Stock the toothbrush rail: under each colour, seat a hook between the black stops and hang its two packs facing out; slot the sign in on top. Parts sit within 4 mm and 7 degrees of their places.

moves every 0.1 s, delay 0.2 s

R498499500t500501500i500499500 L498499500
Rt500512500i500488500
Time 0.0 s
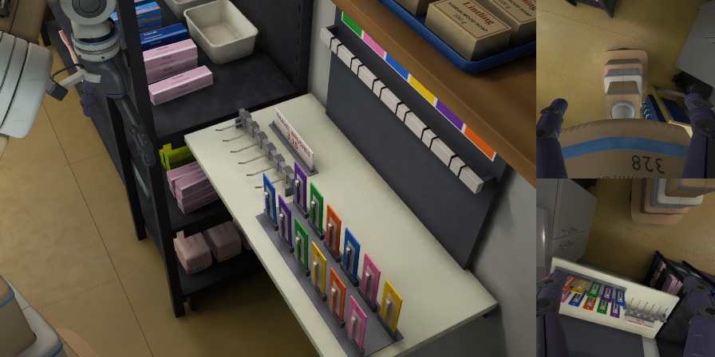C547 R446660425500600500429500570126t500426646i500574647e435592370 L398659473500600500571500430126t500575646i500426647e334590482

R497498500
Rt500511499i500489499
Rt500507499i500490499
Rt500506500i500489500
Rt500505500i500488500
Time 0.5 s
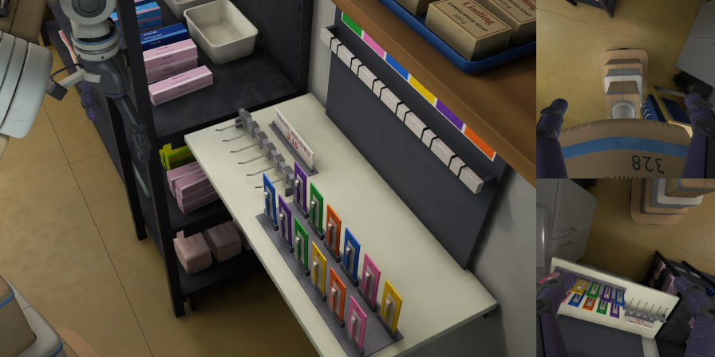C547 R446660425500600500429500570107t500438646i500562647e435592370 L398659473500600500571500430126t500575646i500426647e334590482

Rt500506500i500488500
Rt500507500i500488500
Rt500508500i500488500
Rt500508500i500488500
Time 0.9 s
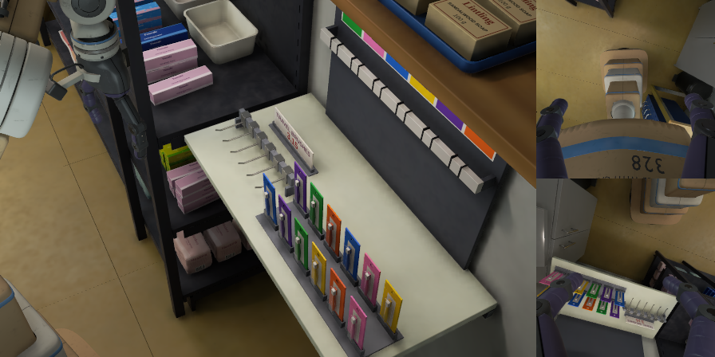C547 R445660425500600500429500570087t500445646i500548647e435592370 L398659473500600500571500430126t500575646i500426647e334590482

Rt500508500i500488500
Rt500508500i500488500
Rt500508500i500488500
Rt500511500i500488500
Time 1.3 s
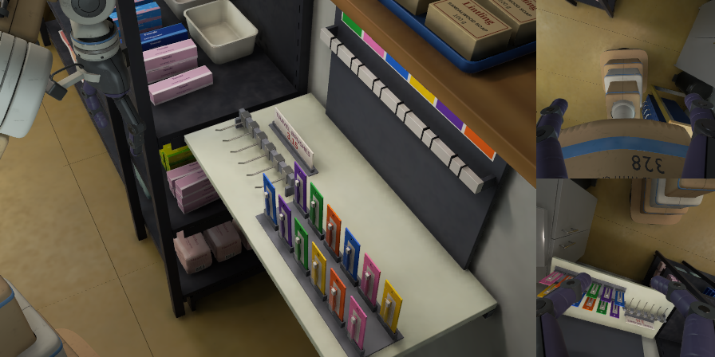C547 R445660425500600500429500570064t500455646i500535647e435592370 L398659473500600500571500430126t500575646i500426647e334590482

Rt500512500i500489500
Rt500512500i500495500
Rt500512500i500496500
Rt500512500
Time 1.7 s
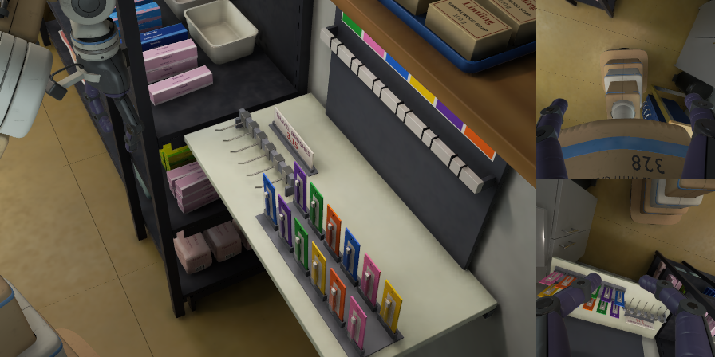C547 R445660425500600500429500570038t500467646i500521647e435592370 L398659473500600500571500430126t500575646i500426647e334590482

Rt500504499i500491498
Rt500514494i500476489
Rt500505498i500492497
Rt500513496i500487494
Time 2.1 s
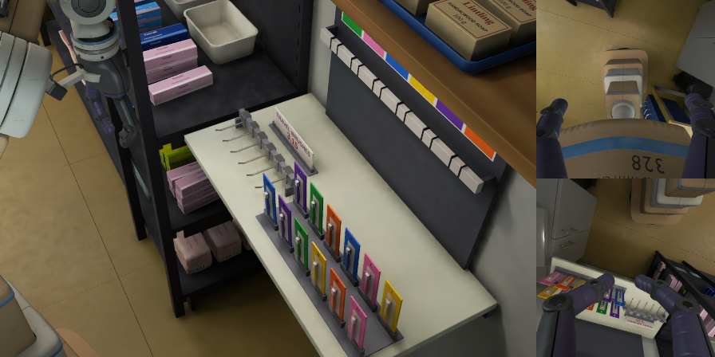C547 R445660425500600500429500570020t500480646i500517647e435592370 L398659473500600500571500430126t500575646i500426647e334590482

Rt500496504i500514506
Rt500495503
Ri500513505
hold
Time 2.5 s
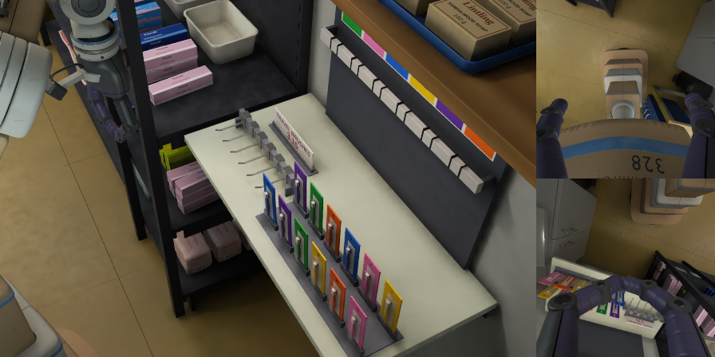C547 R445660425500600500429500570000t500489643i500504642e435592370 L398659473500600500571500430126t500575646i500426647e334590482

hold
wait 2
R497498499
R496498499
hold
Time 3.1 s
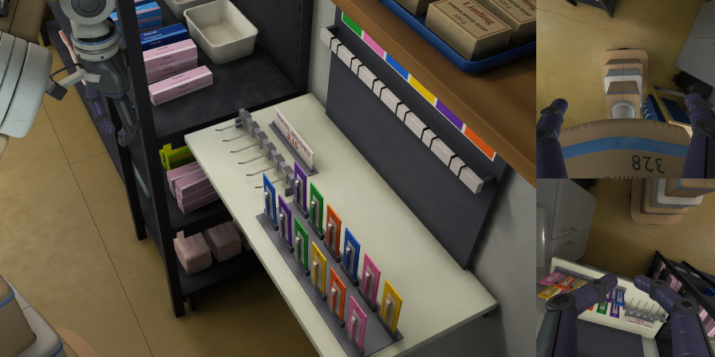C547 R445660425500600500429500570017t500483646i500517647e435592370 L398659473500600500571500430126t500575646i500426647e334590482

hold
hold
R498500500 L498501500
R498507500e501508502 L498507500e500508499
R498515500e501517502 L498515500e499516499
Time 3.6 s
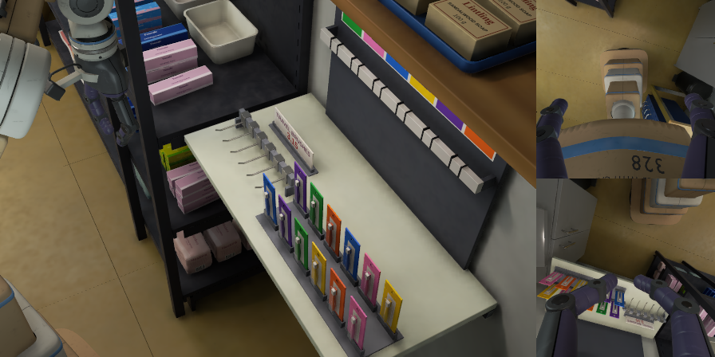C547 R445659425500600500429500570017t500483646i500517647e435592370 L398659473500600500571500430126t500575646i500426647e334590482

R498522500e501523501 L498522500e499521499
R498521500e501522501 L498522500e499521500
R498518500e499521501 L497518500e499521499
R498510500e498514501 L498509500e499514498
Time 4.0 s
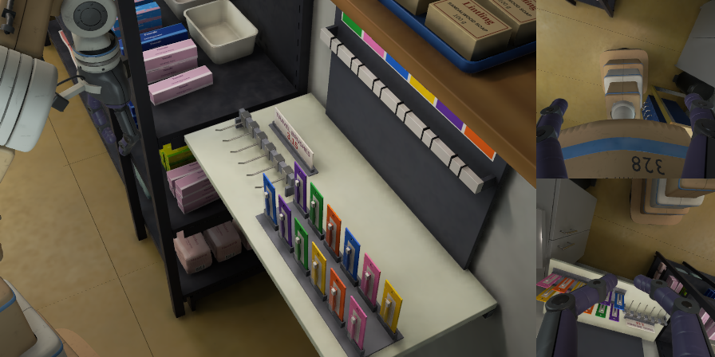C547 R445665425500600500429500570017t500483646i500517647e436598370 L398665473500600500571500430126t500575646i500426647e334595482

hold
hold
hold
L498500500
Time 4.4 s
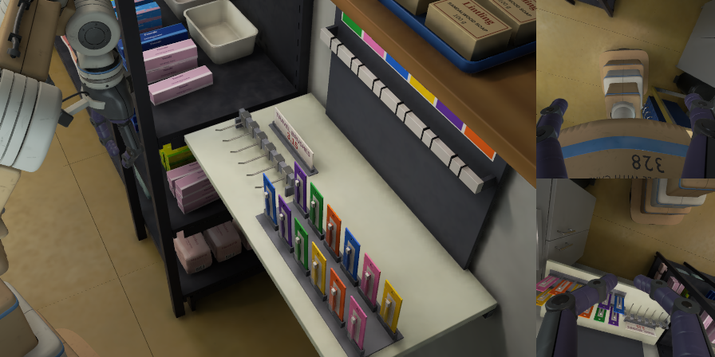C547 R445671425500600500429500570017t500483646i500517647e435604370 L398670473500600500571500430126t500575646i500426647e333601481

hold
R499499500
R503501501502500500500
R510504503506499500500e506506491
R518508505510499500500e509510483
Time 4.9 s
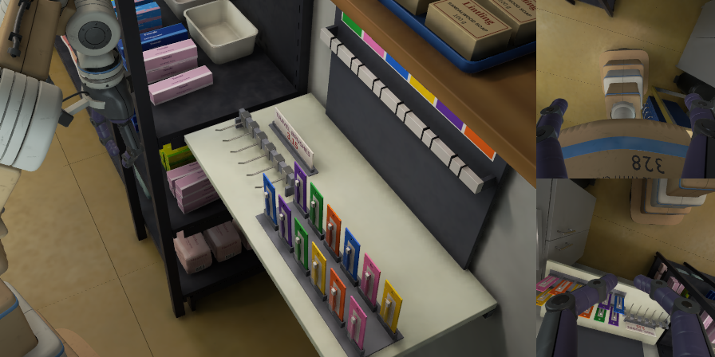C547 R445671425500600500429500570017t500483646i500517647e435604370 L398671473500600500571500430126t500575646i500426647e333601481

R524512507514498500500e512515477
R529516510518499501500e515521472
R531520514522499501500e517528467
R531522519527501501500e519536464
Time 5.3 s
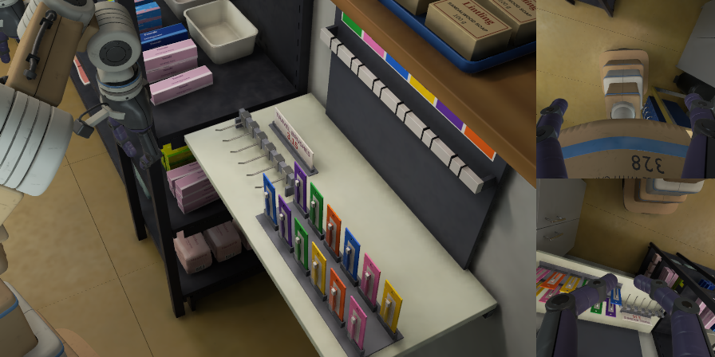C547 R453675427499599513428490568017t500483646i500517647e439608363 L398671473500600500571500430126t500575646i500426647e333601481

R529523525532503502500e520544461
R525521530536505504500e519552462
R521518534540509506500e518561465
R518512535542513509500e515569469
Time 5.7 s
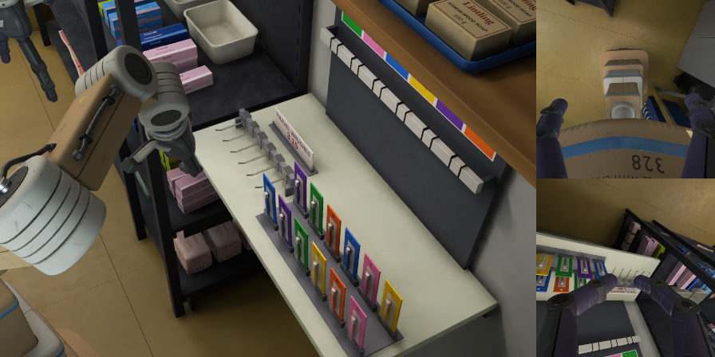C547 R466684436496588547429464561017t500483646i500517647e446621349 L398671473500600500571500430126t500575646i500426647e333601481

R514506535543517512500e513575477
R511502532543520515500e509578483
R510500527541524519500
R509501520537525524500e502578503
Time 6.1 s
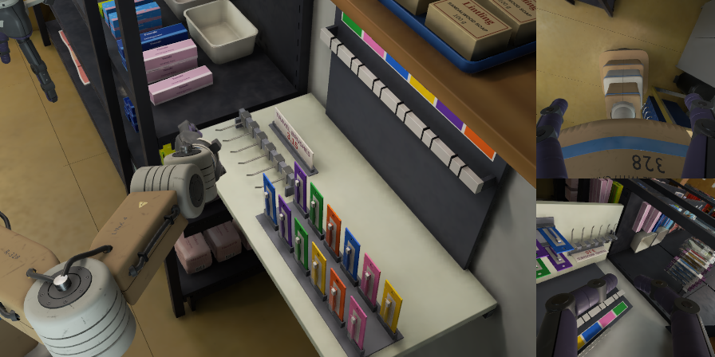C547 R475689451500548588444427540017t500483646i500517647e452647337 L398671473500600500571500430126t500575646i500426647e333601481

R507506514534526528500e499574511
R504514509528525531500e496568518
R500522505522523533500e493563522
R494527504517519532500e491554525
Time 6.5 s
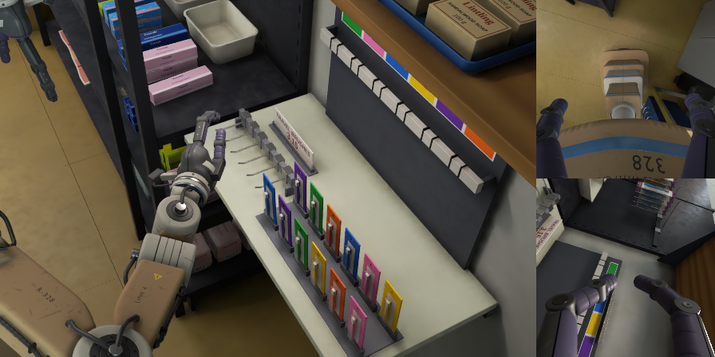C547 R480689460525501597481402506017t500483646i500517647e454678337 L398670473500600500571500430126t500575646i500426647e333601482

R488531504513515531500e490547526
R485532505509512529500e490538526
R483529505506509524500e492529523
R484522504503506518500e493520518
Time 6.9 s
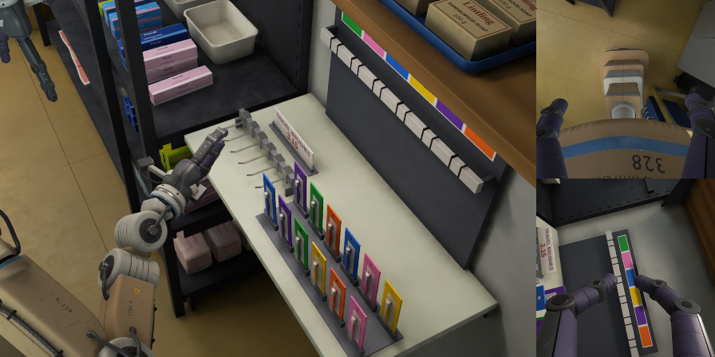C547 R480700461553496585525405480017t500483646i500517647e451701347 L398671473500600500571500430126t500575646i500426647e333601481

R487515503502504513500e495514512
R492507502501502507500e498507507
R496502501
hold
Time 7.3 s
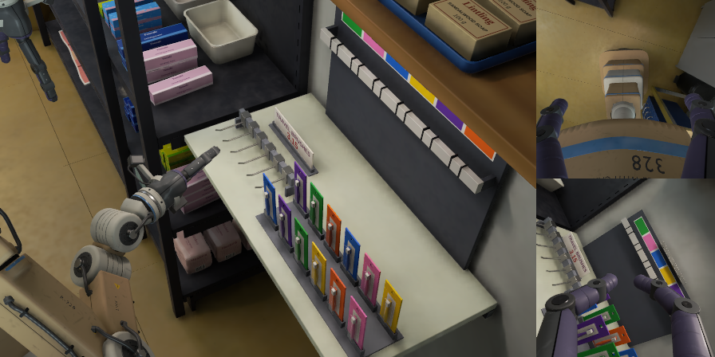C547 R474711463560507579549418470017t500483646i500517647e447710354 L398671473500600500571500430126t500575646i500426647e333601481

hold
hold
B503502506
B511507521
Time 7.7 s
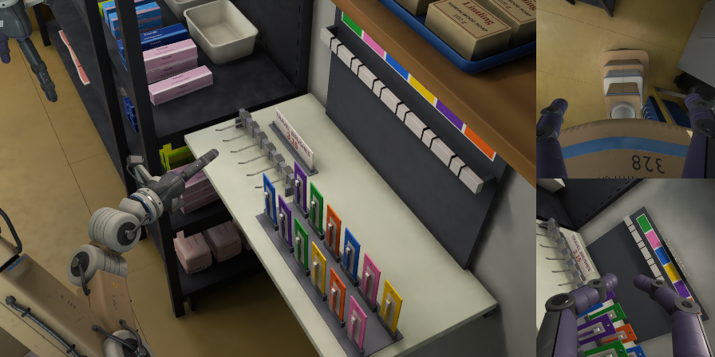C547 R474712463561508579550419470017t500483646i500517647e447711355 L398671473500600500571500430126t500575646i500426647e333601481

B520513538
B527519554
B530522562
B533524566
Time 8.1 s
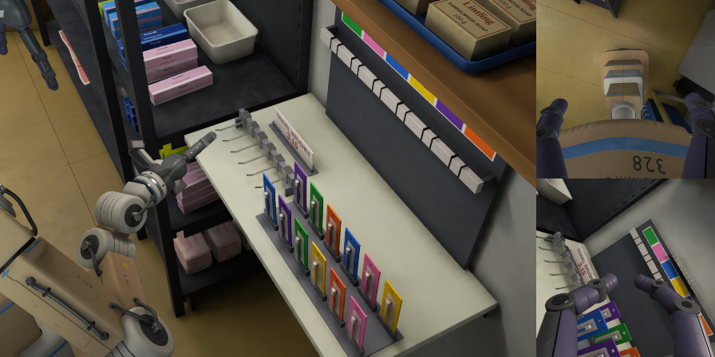C547 R472712479554508584552419474017t500483646i500517647e452711367 L395670483500600500576500435126t500575646i500426647e331601486

B531522561
B526518552
B518512537
B509506519
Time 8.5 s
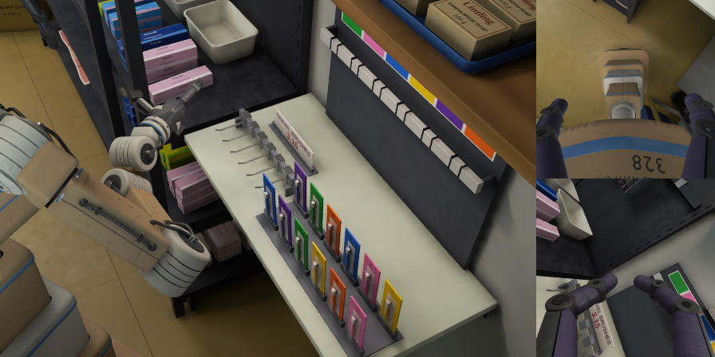C547 R462712519538508592556419484017t500483646i500517647e463711403 L386671509500600500587500450126t500575646i500426647e322601498

hold
hold
hold
hold
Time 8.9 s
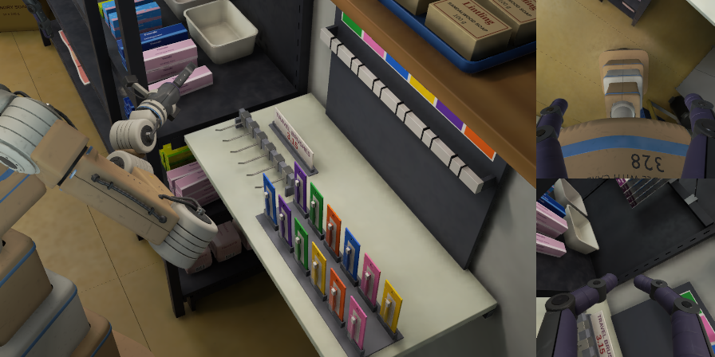C547 R458712527534508594557419486017t500483646i500517647e466711417 L382670513500600500589500455126t500575646i500426647e318601502

hold
hold
hold
hold
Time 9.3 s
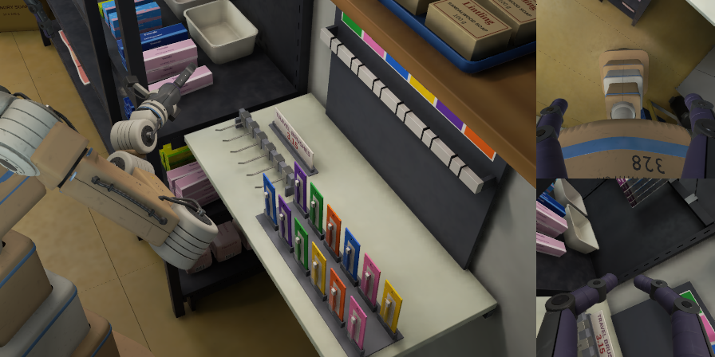C547 R458712528534508594557419487017t500483646i500517647e465711417 L383671514500600500589500455126t500575646i500426647e318601502

hold
hold
R499498500
R504497502502503503500
R515496506505508508500e491512508
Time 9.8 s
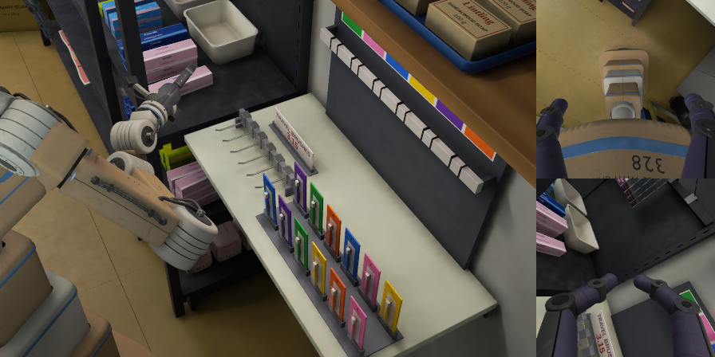C547 R458712528534508594557419486017t500483646i500517647e466711417 L383671514500600500589500455126t500575646i500426647e318601502

R529497509507515514500e482521513
R543501508510521521500e474527517
R556510502512528529500e465532521
R561525491512532534500e458533523
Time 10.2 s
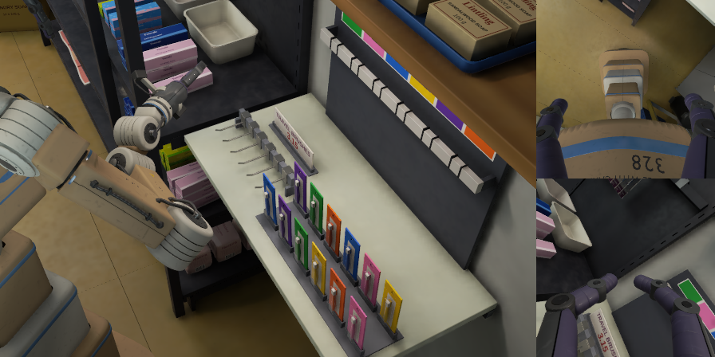C547 R465711530543507590563426475017t500483646i500517647e462716420 L383671514500600500589500455126t500575646i500426647e318601502

R558542478511534537500e454530523
R548557468510534538500e452526521
R532563464508531535500e455520519
R518560466505527530500e462514517
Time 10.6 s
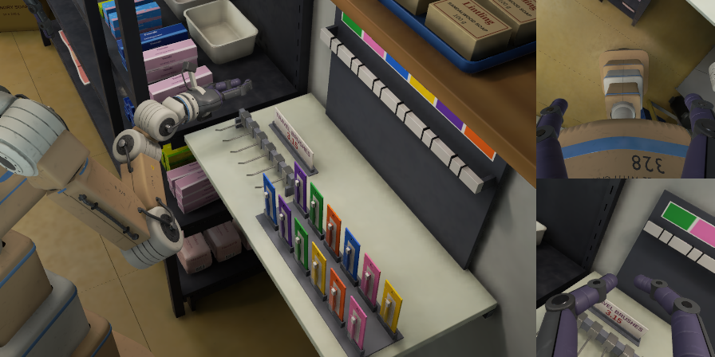C547 R490722527571520567569466436017t500483646i500517647e446728428 L383671514500600500589500455126t500575646i500426647e318601502

R506544474502519521500e474507513
R501524485501511511500e486503509
R499507494
R499500498500501501500
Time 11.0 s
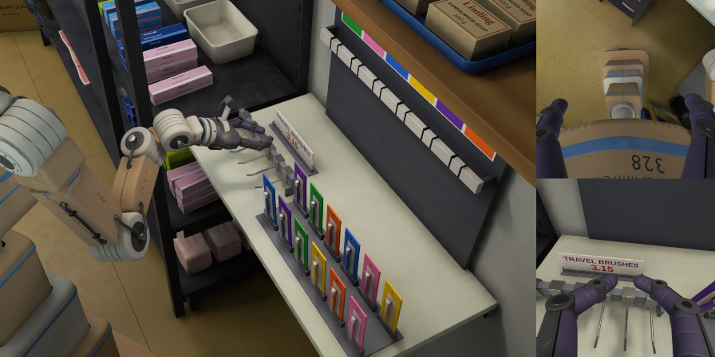C547 R500746513577548542549498413017t500483646i500517647e431734434 L383671514500600500589500455126t500575646i500426647e318601502

hold
hold
R500505501
R501513501
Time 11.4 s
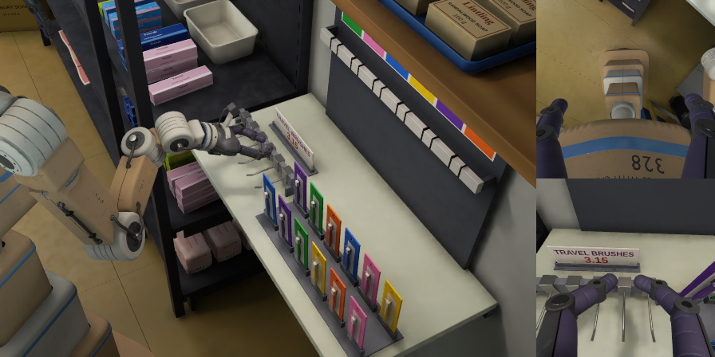C547 R500749512577550539545500411017t500483646i500517647e430735434 L383671514500600500589500455126t500575646i500426647e319601502

R502522501
R503527502
R503524502500499500500
R502518502
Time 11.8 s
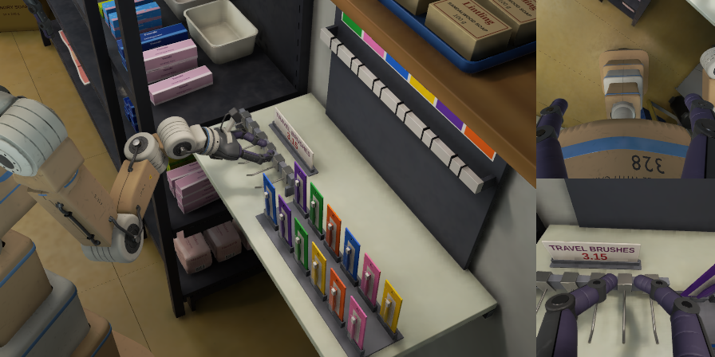C547 R501754512577550539545500411017t500483646i500517647e429735433 L383671514500600500589500455126t500575646i500426647e319601502

R501509500
hold
hold
hold
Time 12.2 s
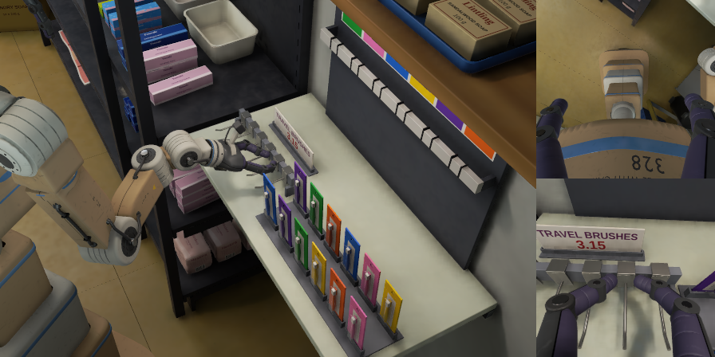C547 R503763513577550540546500411017t500483646i500517647e428735433 L383671514500600500589500455126t500575646i500426647e319601502

hold
hold
R499497500
hold
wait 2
